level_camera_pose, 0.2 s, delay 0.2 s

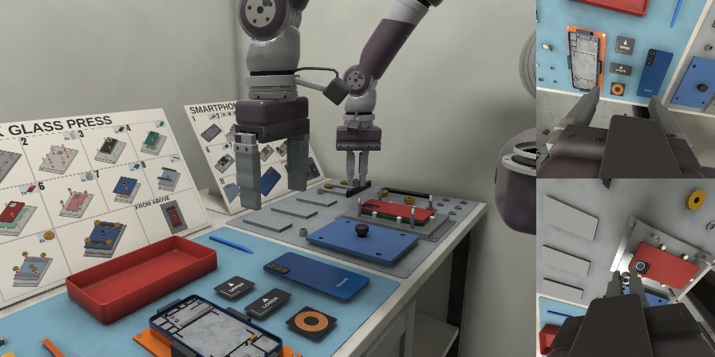R 194 234 855, -2 100 0, 99 2 -13, 16. L 5 148 502, -1 100 1, 65 0 76, 88. Base. Camera 322, -1 25 97, 100 4 0
R549559464498600500599502487016 L501537376499600501565500576088 B500500500

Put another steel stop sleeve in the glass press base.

R563557472499600501581501441009
